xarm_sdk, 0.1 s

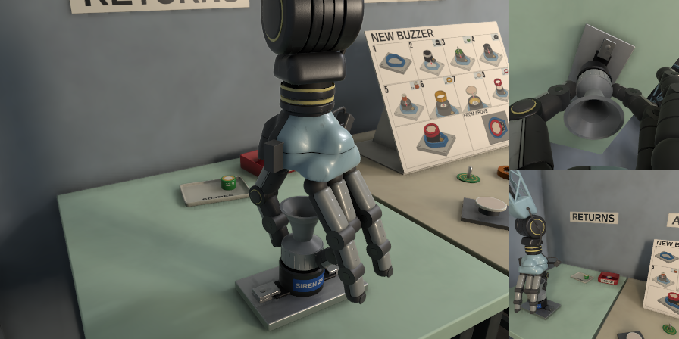R 481 -39 76, 0 0 -100, -92 -39 0, 45, tips 0 -36 175, 30 97 176, 0 33 178, -30 95 176. Camera 90 199 374, 84 -37 -39, -41 -91 -2
arm.set_servo_cartesian([481.4, -38.7, 75.8, -179.8, -0.2, -66.9])
arm.set_gripper_position(254)
arm.move_thumb(0.0, -35.6, 175.3)
arm.move_index(30.3, 96.7, 175.9)
arm.move_middle(0.0, 33.2, 177.6)
arm.move_ring(-30.3, 94.8, 176.5)

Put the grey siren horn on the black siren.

arm.set_servo_cartesian([482.0, -39.8, 75.3, -179.6, 0.0, -85.9])
arm.set_gripper_position(171)
arm.move_thumb(0.0, -6.3, 165.5)
arm.move_index(30.3, 96.3, 176.1)
arm.move_middle(0.0, -11.1, 158.7)
arm.move_ring(-30.3, 95.2, 176.5)
